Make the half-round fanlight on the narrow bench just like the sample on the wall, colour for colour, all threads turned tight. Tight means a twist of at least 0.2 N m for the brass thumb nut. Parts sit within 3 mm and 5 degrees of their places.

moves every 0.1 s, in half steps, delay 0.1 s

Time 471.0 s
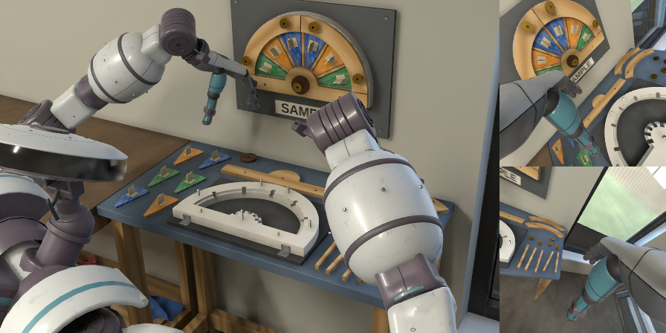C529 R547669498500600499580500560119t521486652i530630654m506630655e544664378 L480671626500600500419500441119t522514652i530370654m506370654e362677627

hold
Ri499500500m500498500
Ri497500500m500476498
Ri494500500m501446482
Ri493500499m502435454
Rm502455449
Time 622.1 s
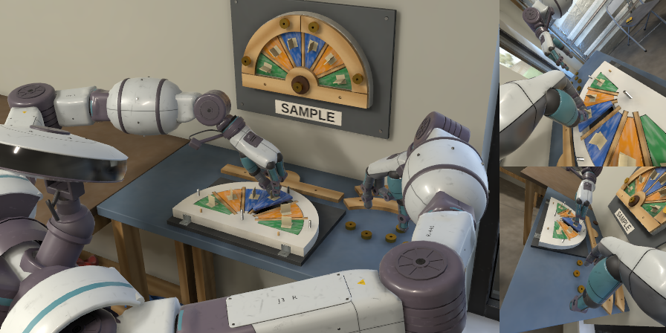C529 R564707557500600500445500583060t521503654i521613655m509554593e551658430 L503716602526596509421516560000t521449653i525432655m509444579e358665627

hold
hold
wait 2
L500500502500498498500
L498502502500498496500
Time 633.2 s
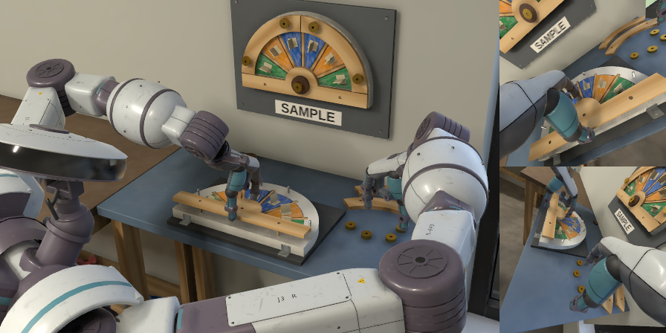C529 R564707557500600500445500583060t521503654i521613655m509554593e551657430 L485715585496600497448496415050t522490653i522394655m509445578e374649625

L500510500
L500510500
L500510500
L500512500
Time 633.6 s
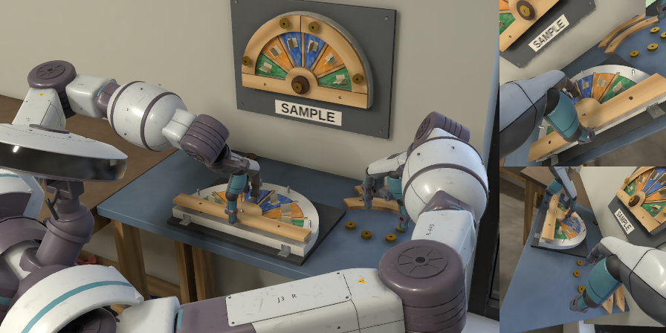C529 R564707557500600500445500583060t521503654i521613655m509554593e551657430 L485717585496600497448496415050t522490653i522394655m509445578e374650625

L500512500
L500510500
L500510500
L500508500
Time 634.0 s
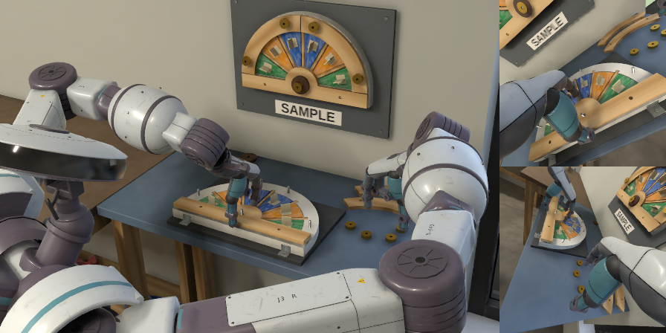C529 R564707557500600500445500583060t521503654i521613655m509554593e551657430 L485719585496600497448496415050t522490653i522394655m509445578e375652625

L500500500
hold
hold
hold
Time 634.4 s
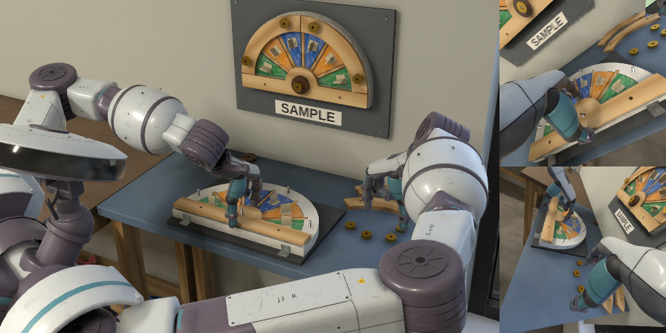C529 R564707557500600500445500583060t521503654i521613655m509554593e551657430 L485719585497600497448496415050t521490653i522394654m509445578e375652625

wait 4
L498498500
hold
hold
L500500500
L500502498502500498500
L500504498504500498500
L498506498504500498500
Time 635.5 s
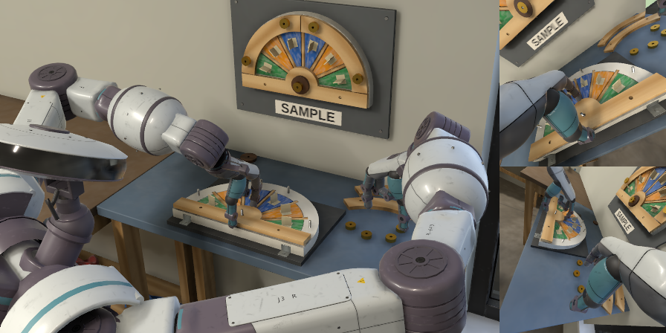C529 R564707557500600500445500583060t521503654i521613655m509554593e551657430 L485719585497600498448497415050t522490653i522394654m509445578e374652625

L500504500502500498500
L500504500
hold
hold
Rt500499500 Lt500484499
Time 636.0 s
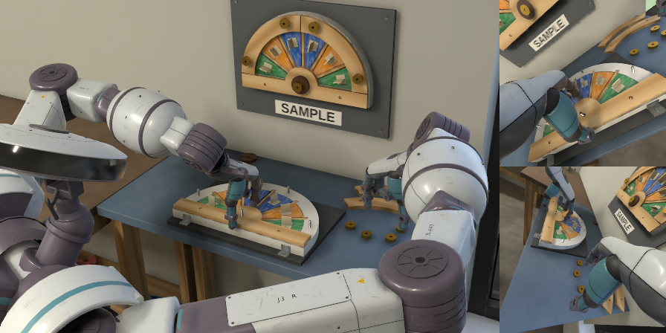C529 R564706557500600500445500583060t521503654i521613655m509554593e551657430 L485720585498600500448499415050t522490653i521394654m509445578e375652625

Rt500497500i500504500
Rt500492500i500509500
Rt500487499i500513498
Rt501487498i501511498
hold
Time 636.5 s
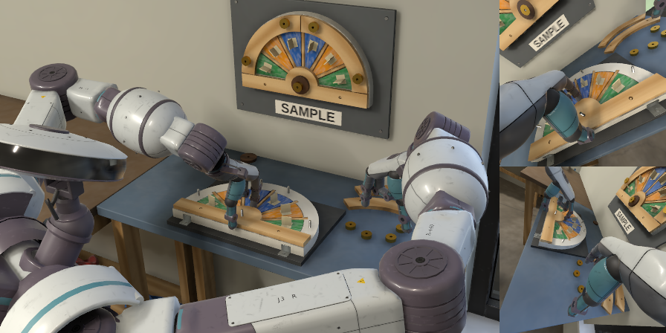C529 R564707557500600500445500583078t521491653i521625654m509554593e551657430 L485720585499600500448499415050t521490653i521394654m509445578e375652625

Rt500497499
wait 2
Lt500489500i501510500
Lt500498500i500502500
Lt500501500i500499500
hold
Lt500501500i500499500
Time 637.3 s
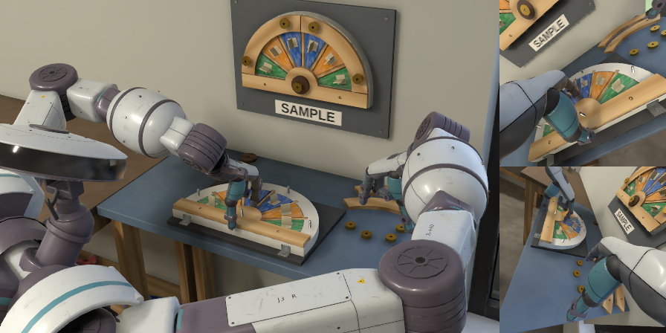C529 R564706557500600500445500583085t521486652i522629653m509554593e551657430 L485720585498600500448499415053t521492653i521393654m509445578e375652625

Li500499500
Lt500503500i500496500
Lt500505500i500494500m500501505
Lt500504500i500493500m500502509
Lt500501500i500495500m500501510
R500500504t500507502i500498501 L500496500t500497500i500503500m500499509
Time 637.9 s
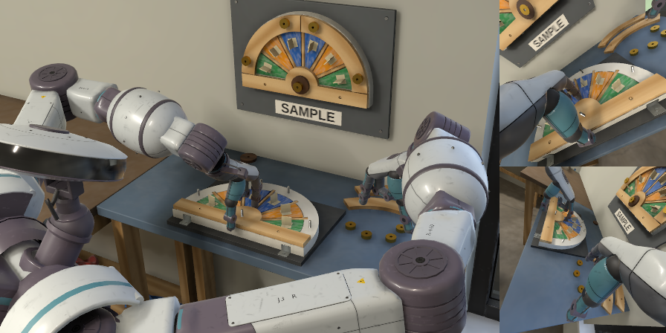C529 R564707557500600500445500583085t521486652i522629653m509554593e551657430 L485720585498600500448499415060t521497653i521387654m509447585e375652625

R497502514500504500500t500511502i499495502 L500476502t500493500i500509500
R496504526500508500500t500513501i499492502 L499452510500502500500t500490500i500512500
R494506534500510500500t500511500i500490501 L496430530500512500500t500489500i500512500e456478497
R493508542502512500500t500509499i500490500 L492428558500524500500t500490500i500511500e428488497
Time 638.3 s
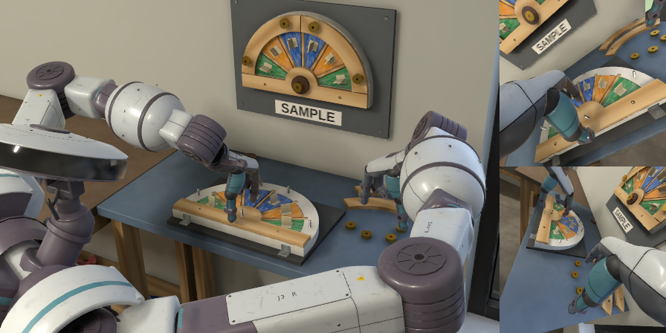C529 R563707560500600499447500585071t522497654i521623655m509554593e551657432 L485715586498600500447499415050t521490653i521395654m509445592e373651625

R490510549502514500500t500509500i500490500 L485450589500538500500t500490500i500506500e396512498
R490514557502516500500t500508499i500491500 L482476613500546500500t500492500i500505500e386536498
R490520561500518500500t500509494i500490498 L481494627500550498500t500498500i500504500e388544494
R491522564502518500500t501511486i500490492 L480500631498552496500t500498500e405540489
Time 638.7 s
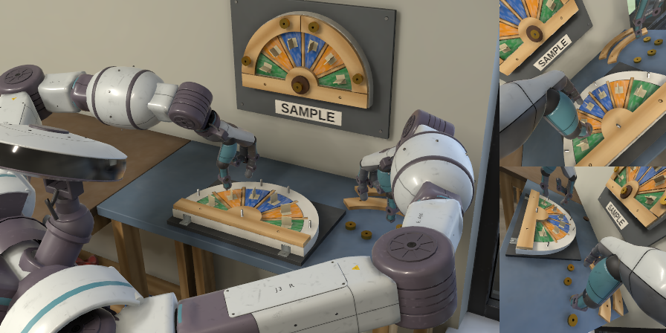C529 R561709571499600500457500590050t522511653i521608655m509554593e550657439 L482704605497600501426499433031t521477653i522406655m509445592e356652625

R491522566502518500500t502510484i501490487 L481502629500552496500i500503500
R489526565502518500500t502505489i503491484 L481500627500552496500t500501500i500500501
R489526565502520498500t501503493i501497492e489498545 L481500627500552496500t500499500i500501500
R489530563502518498500t499501497i501499496e487494545 L481504625498550496500i500500499
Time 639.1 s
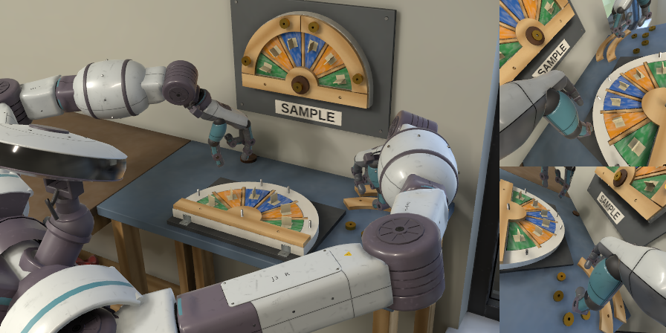C529 R559714584499600501469499595031t524522636i524593638m509554593e548657449 L478704631499600501406499465030t521477653i522408655m509445592e341659623

R490528561502518498500t500501498i500499498e487498545 L482506613500544498500i500500499
R490528557502518500500t501500499e487502545 L487512593500538498500
R492528554502516500500i500499498e485500541 L491524568500528498500
R495522548504514498500i500500499 L495530546500518498500
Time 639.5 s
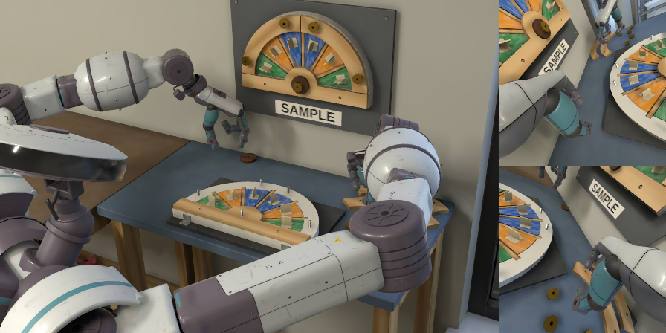C529 R557720597499600501482499598030t524524633i524592636m509554593e545657459 L475706652501600500400501494029t521476653i522409654m509445592e340663623

R491522541502512498500 L494530522
R493522536502512498500t499500500 L497522508
R494520532502510500500 L500512500502500500500
R498520526502508498500
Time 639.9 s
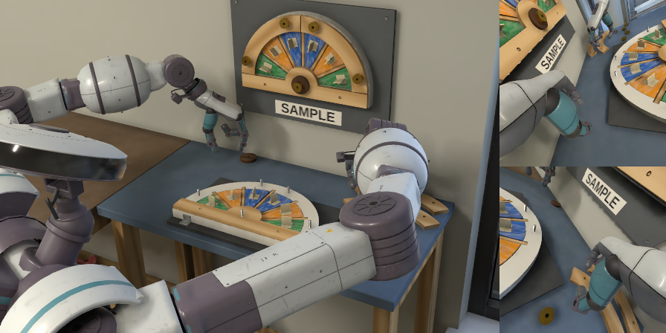C529 R556724605500600502489498599030t524524633i524592635m509554593e543658467 L475711657501600500400501500029t521476653i522409654m509445592e341664624

R499518518
R497516510500502500500
R500514502
R500512500
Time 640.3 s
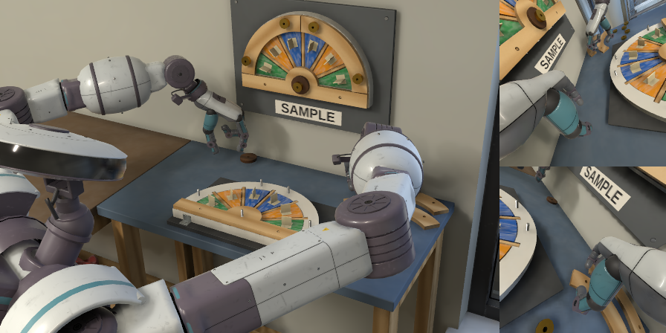C529 R556728609500600503493497600030t524524633i524592635m509554593e541659470 L475712657501600501400501500029t521476653i522409654m509445592e341665624

R500506500
hold
hold
hold
hold
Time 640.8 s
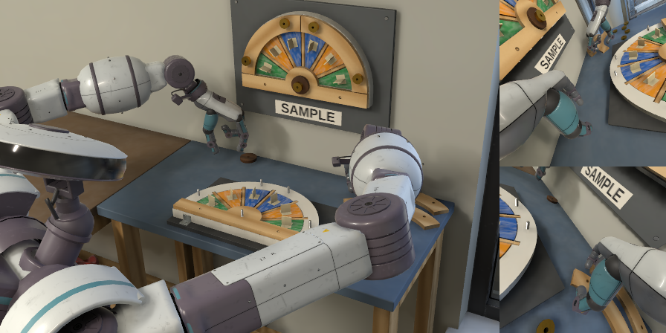C529 R556729609500600503493497600030t524524633i524592635m509554593e541660470 L475712657501600501400501500029t521476653i522409654m509445592e341665624

R500510500
R500520500500500498500
R500524500e500504502
R500518500
R500512500
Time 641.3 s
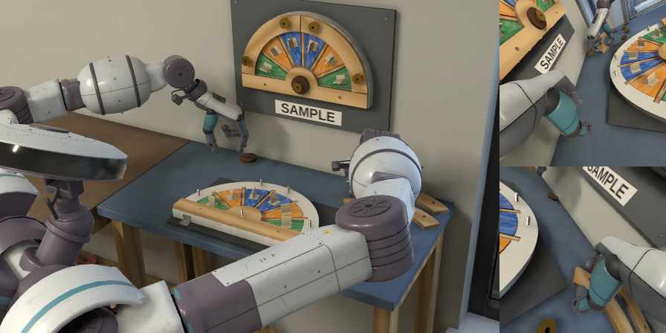C529 R556733609501600503493497600030t524524633i524592635m509554593e541661471 L475712657501600501400501500029t521476653i522409654m509445592e341665624

R500510500
hold
R500504500
Rt500503500i500497500
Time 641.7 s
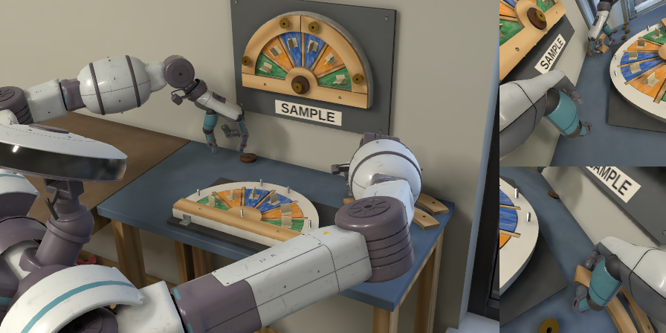C529 R556734609501600503493497600030t524524633i524592635m509554593e541662471 L475711657501600501400501500029t521476653i522409654m509445592e341665624

Rt500505500i500495500
hold
Rt500504500i500495500
Rt500503500i500495500
Rt500498500i500499500
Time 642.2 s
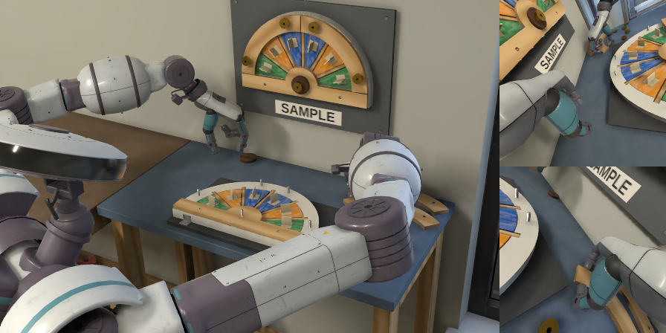C529 R556734609501600503493497600022t524528633i525587635m509554593e541662471 L475712657501600501400501500029t521476653i522409654m509445592e341665624

Rt501502500i501497499m500500499
Rt501506499i501494498m500499496
Rt501509498i501492497
Rm500500496
Rt501510498i502490497m500500496
Rm500500496
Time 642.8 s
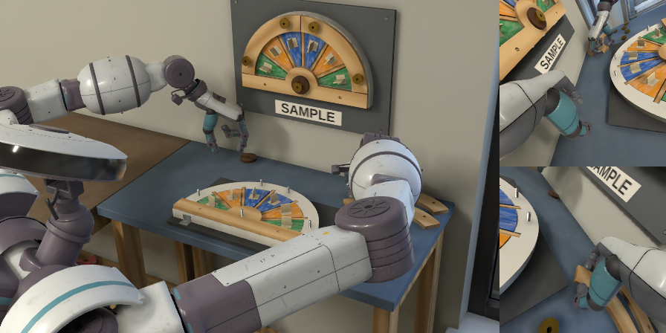C529 R556734609501600503493497600020t524529633i525585635m509554589e541662471 L475712657501600501400501500029t521476653i522409654m509445592e341665624

Rt501509498m500500496
Ri501490497m500500496
hold
R498504500m500500497
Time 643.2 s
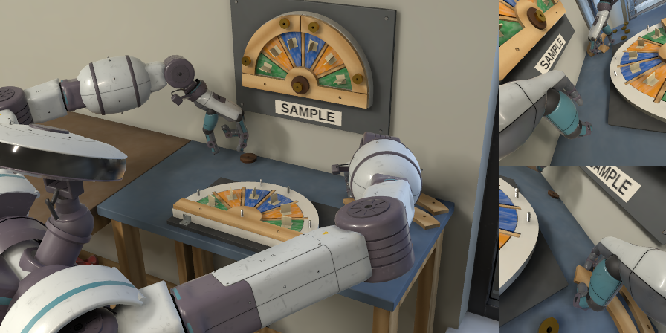C529 R556734609501600503493497600020t524530633i526585635m509554583e541662471 L475712657501600501400501500029t521476653i522409654m509445592e341665624

R496504496
R493502489m500501498
R491502485
R491502483m500502498
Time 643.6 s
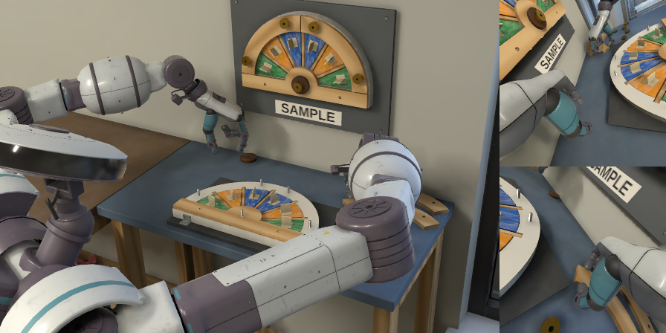C529 R555734608501600503493497600020t524530633i525586635m509554580e542662470 L475712657501600501400501500029t521476653i522409654m509445592e341665624

R493502485
R495502490
hold
hold
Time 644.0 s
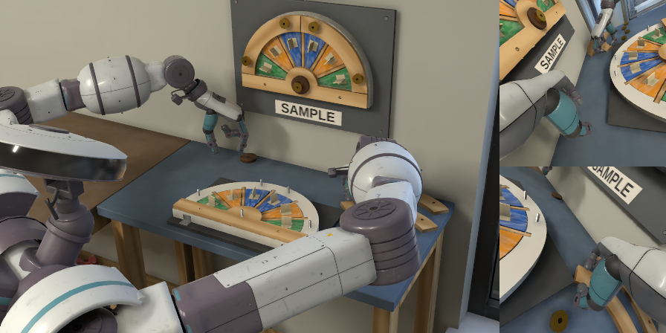C529 R553734605501600503493497600021t524530633i525586635m509556578e543660467 L475712657501600501400501500029t521476653i522409654m509445592e341665624

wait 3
Rt501504499i501495499
Rt500499500i500499500
Ri500501500
Rt500499500
Rt500499500i500501500
Rt500498500i500501500
Rt500495501i499504500
Rt500495500i499505500
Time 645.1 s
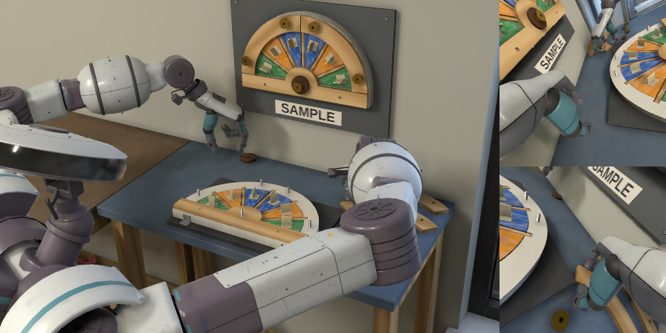C529 R553734605501600503493497600024t524528633i525588635m509556578e543661466 L475712657501600501400501500029t521476653i522409654m509445592e341665624

Rt500495500
Ri499503500
R504490500502504500500t500497502i499503500m500499506
R510468499502508500500m500499507e498470494
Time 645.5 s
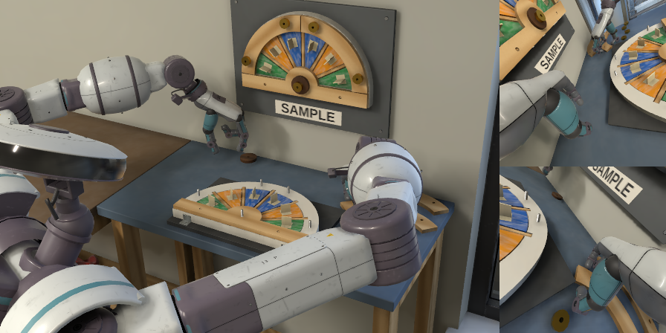C529 R553734605501600503493497600031t524523633i524593635m509556578e543660466 L475712657501600501400501500029t521476653i522409654m509445592e341665624

R530456496500520500500t500500501i500501500m500500507
R559462490500542500500t500502499i500499500m500500507
R575480487500554500500i500498500m500500506
R573492487500552500500m500499505e485446507
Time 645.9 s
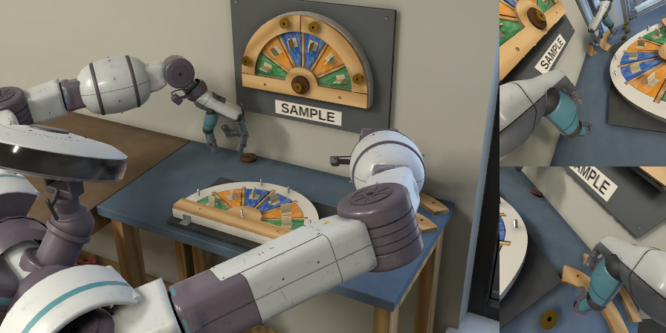C529 R562727604501600503514497599031t524523634i524594635m509555589e542653465 L475711657501600501400501500029t521476653i522409654m509445592e341665624

R551504494500536500500m500499503e485460513
R526516498500518498500e491482513
R508516501500506498500e498500504 L500500500
R502512498
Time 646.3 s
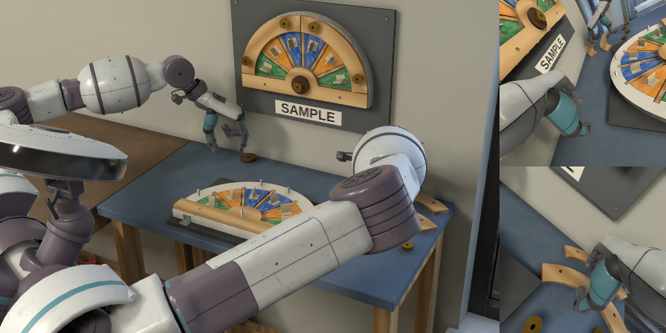C529 R571728602502600503535497594030t524523633i524593635m509554593e540645467 L475712657501600501400501500029t521476653i522409654m509445592e341665624

hold
hold
R498500500
hold
hold
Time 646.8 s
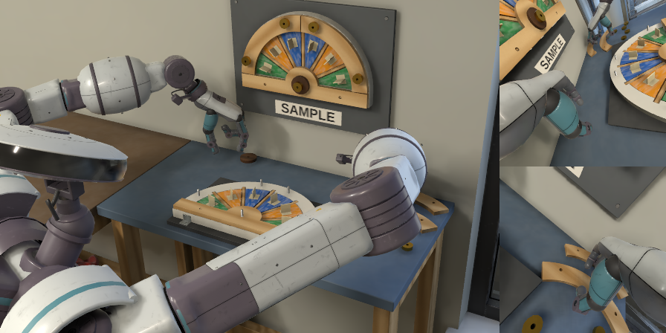C529 R571729602502600503535497594030t524523633i524593635m509554593e540646467 L475712657501600501400501500029t521476653i522409654m509445592e341665624

hold
R500510500
R500520500
R500526500498500500500
R500520502
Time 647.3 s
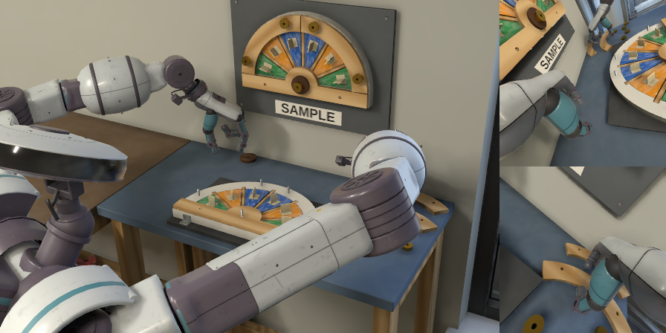C529 R571731602502600503535497594030t524523633i524593635m509554593e540647467 L475712657501600501400501500029t521476653i522409654m509445592e341665624

R500516502
R500510500
hold
R500506500t500502500i500498500
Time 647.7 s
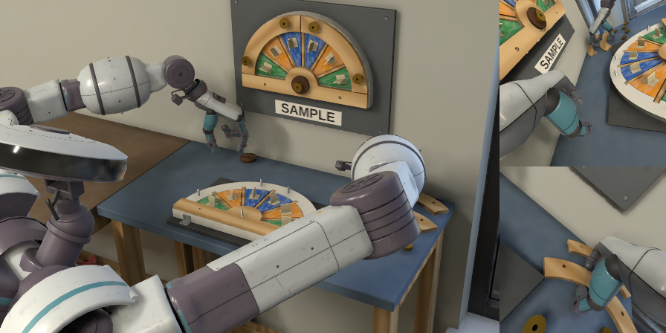C529 R571734602502600502535497594029t524524633i524593635m509554593e540649468 L475712657501600501400501500029t521476653i522409654m509445592e341665624

Rt501505500i501495500
hold
Rt500505500i500495500
Ri500495500
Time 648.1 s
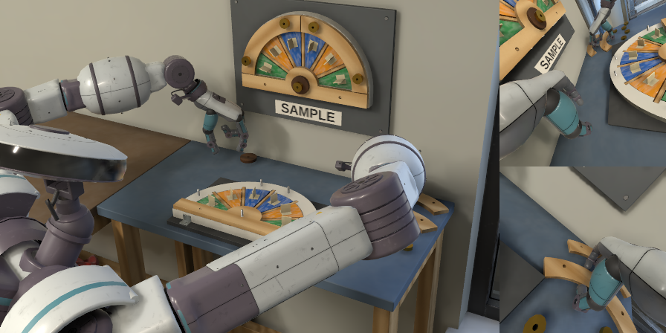C529 R571734602502600502535497594024t524527633i525589635m509554593e540649468 L475712657501600501400501500029t521476653i522409654m509445592e341665624

Rt500498500i500500501
Rt500501500i500497499m500500499
Rt501505499i501494498m500500496
Rt501509498i501492497
Rm500500496
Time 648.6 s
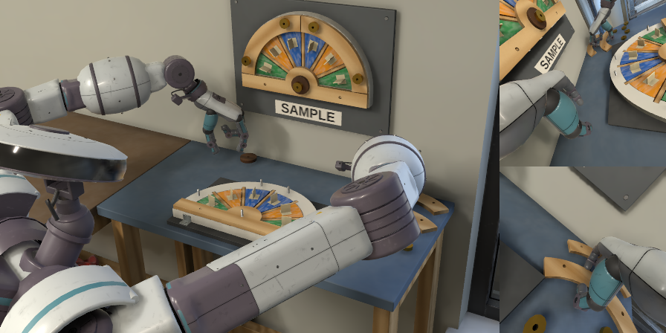C529 R571734602502600502535497594021t524529633i525586635m509554590e540649468 L475712657501600501400501500029t521476653i522409654m509445592e341665624

Rt501509498i502491497m500500496
Rm500500496
Ri501490497m500500496
R498500500m500500496
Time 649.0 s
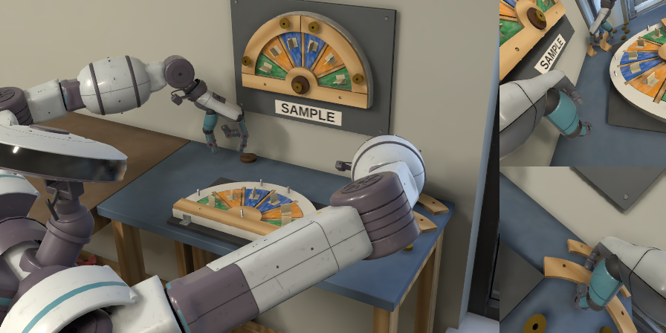C529 R571734602502600502535498593020t525530633i526586635m509554585e540649468 L475712657501600501400501500029t521476653i522409654m509445592e341665624

R498482500
R494458502m500500497e496476494
R473434506502494498500e493460491
R445424510500488498500t500509497m500501498e491458491
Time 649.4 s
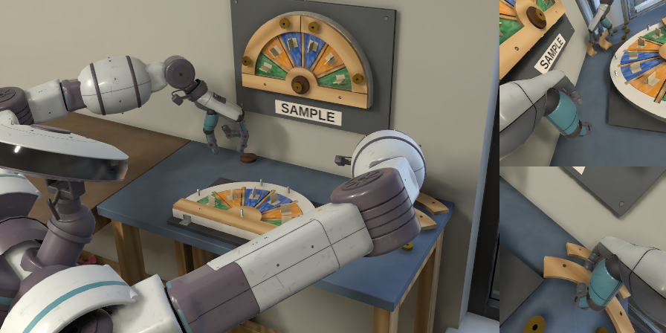C529 R570729602502600502535497594020t525530633i525586635m509554581e540647467 L475712657501600501400501500029t521476653i522409654m509445592e341665624

R417440514500482500500e490464495
R400464519500478502500e490472505
R390484522500476502500
R386488522498476502500
